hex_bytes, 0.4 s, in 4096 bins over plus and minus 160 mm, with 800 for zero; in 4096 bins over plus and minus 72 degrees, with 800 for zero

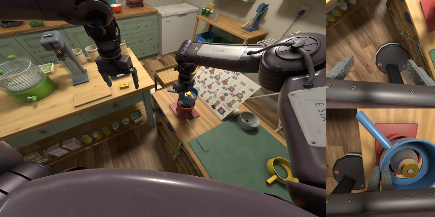R 110 493 445, 0 100 0, 85 1 53, 3. L -171 318 355, 0 100 0, 99 0 -12, 110. Base. Camera 691, 0 81 58, 100 0 0

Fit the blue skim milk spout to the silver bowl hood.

7FD8039F3800800800FFB800800800800800800000800800800
